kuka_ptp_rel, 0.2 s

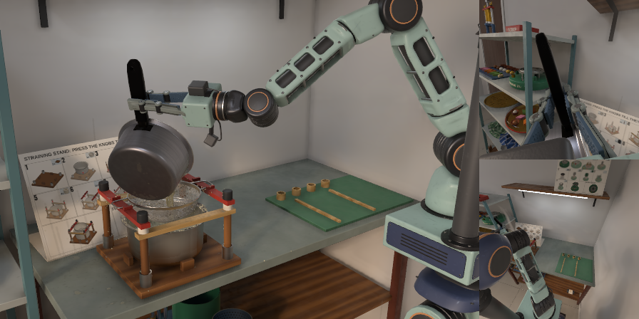R joints -50 26 17 105 37 -49 -53, 464 597 1309, 79 61 -1, 58 -74 33, 18. Torso joints 424. Base. Camera -587 1080 1551, 77 -56 -32, -58 -81 1

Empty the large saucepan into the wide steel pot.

PTP_REL {A1 1.48, A2 -0.77, A3 0.55, A4 0.67, A5 -0.40, A6 0.59, A7 3.96}
GRIP(0.0)
